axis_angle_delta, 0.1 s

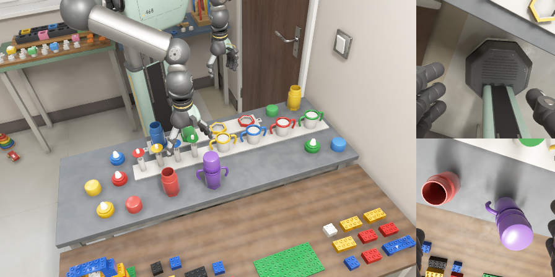R 616 -241 214, 0 0 -100, 0 100 0, 126, tips 0 -75 145, 23 74 147, 0 74 147, -23 74 147. L 342 128 208, 0 0 -100, -1 -100 0, 85, tips 0 52 145, 23 -50 146, 0 -50 147, -23 -50 146. Base. Camera 1294 -616 933, -61 41 -68, 61 79 -7

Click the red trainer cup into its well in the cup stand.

right position: -0.2 -0.7 0.0; rotation: 0.00 0.01 -1.00 4.2; thumb: 0.0 0.3 0.0; index: 0.0 -0.4 0.0; middle: 0.0 -0.3 0.0; ring: 0.0 -0.3 0.0
left position: 0.7 0.9 0.0; rotation: 0.01 0.07 1.00 0.8; gripper: 8.8; thumb: 0.0 0.2 0.0; index: 0.0 -0.3 0.0; middle: 0.0 -0.3 0.0; ring: 0.0 -0.3 0.0
base: 0.0 0.0 0.0
